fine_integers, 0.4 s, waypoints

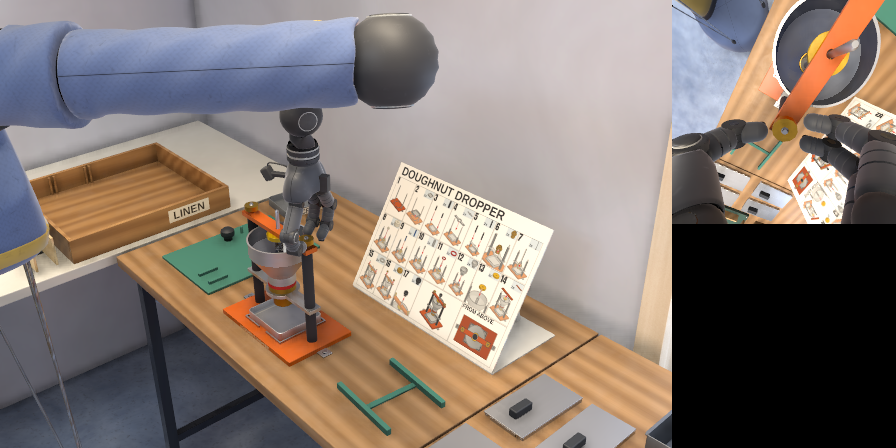R 601 -287 240, -1 0 -100, 91 40 0, 39, tips 0 -31 158, 15 32 159, -15 30 160. Base. Camera -268 -1366 1036, 58 66 -48, 74 -67 -3
60091,-28655,23976,-17110,-26278,4,3940,0,-3073,15793,1517,3190,15920,-1517,3044,16039,0,0,0

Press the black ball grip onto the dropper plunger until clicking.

59974,-28436,24057,-17066,-26271,-13,3575,0,-2968,15892,1517,2896,16026,-1517,2925,16016,0,0,0
